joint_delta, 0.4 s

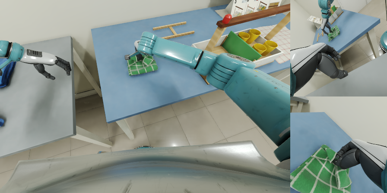R joints 73 11 -77 72 26 -62 61, 642 -13 32, 14 2 -99, 98 13 14, 0, tips 16 42 123, 21 57 125, 5 56 124. L joints 60 63 -50 83 104 -72 -59, 509 356 82, 0 1 -100, -36 93 1, 51, tips 16 -14 125, 21 -79 125, 4 -80 125. Torso joints 278. Base. Camera 144 -5 494, 47 -4 -88, -8 -100 0

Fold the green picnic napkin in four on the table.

R501499501497501501498533t499477502i500518501m499519501 Lt500500500m500501500
